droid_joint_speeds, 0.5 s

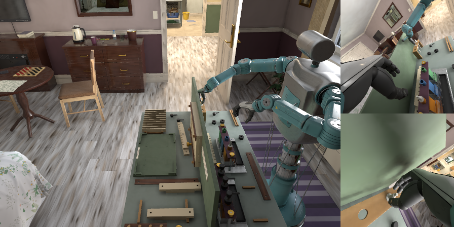R joints 78 38 -92 68 45 -79 100, 594 -371 148, 0 0 -100, 50 -87 0, 26, tips 15 26 124, 21 67 125, 4 67 125. L joints 93 64 -86 124 81 -45 15, 440 152 339, 13 -16 -98, -63 75 -21, 49, tips 15 -15 124, 21 -79 125, 4 -79 125. Torso joints 418. Base. Camera 819 1215 1050, 1 -84 -54, -100 0 -2

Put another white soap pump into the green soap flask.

[-0.03, -0.02, 0.00, -0.04, -0.02, 0.03, 0.01, 0.73, 0.000, 0.000, 0.000, 0.000, 0.000, 0.000, 0.000, 0.000, 0.000, 0.00, 0.00, 0.00, 0.00, 0.00, 0.00, 0.00, 0.49, 0.000, 0.000, 0.000, 0.000, 0.000, 0.000, 0.000, 0.000, 0.000, 0.000, 0.000, 0.000, 0.000]
